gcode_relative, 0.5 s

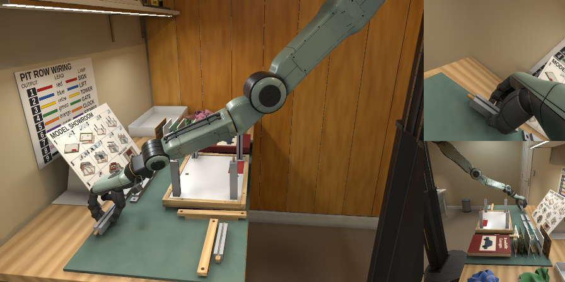R 806 208 49, 21 0 -98, 98 4 21, 18, tips 20 36 148, 30 74 150, 8 74 149, -13 48 73. Base. Camera 329 914 581, 19 -92 -36, -98 -19 -3

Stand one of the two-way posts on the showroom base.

G91 G1 X-0.6 Y0.3 Z21.7 A0.0 B0.0 C0.0 S3.6
M100 (thumb) -0.9 0.2 -0.3
M100 (ring) 0.0 1.9 -5.2
